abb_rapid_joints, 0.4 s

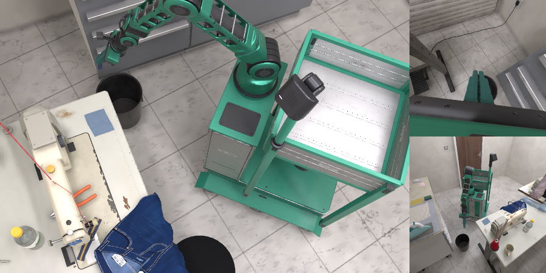R joints -26 35 -18 121 -10 -9 2, 886 81 735, 53 13 -84, 22 -97 0, 3. Camera 241 839 2373, 7 -35 -93, -93 -37 7
MoveAbsJ [-25.5,35.2,-18.0,121.5,-9.9,-9.5,2.3], vmax, fine, tool0;
g_MoveTo 2.9;

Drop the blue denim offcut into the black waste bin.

MoveAbsJ [-23.8,47.8,-17.8,119.3,-11.3,-18.9,4.1], vmax, fine, tool0;
g_MoveTo 0.9;
